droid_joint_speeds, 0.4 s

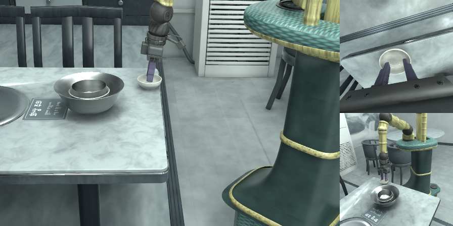R joints -44 59 0 111 -31 1 32, 401 333 42, 11 11 -99, -69 72 0, 36. Torso joints 696. Camera -613 1406 649, 58 -68 -45, -75 -66 3

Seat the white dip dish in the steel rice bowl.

[-0.01, 0.05, -0.01, -0.03, 0.01, -0.02, 0.00, 0.51, 0.000]
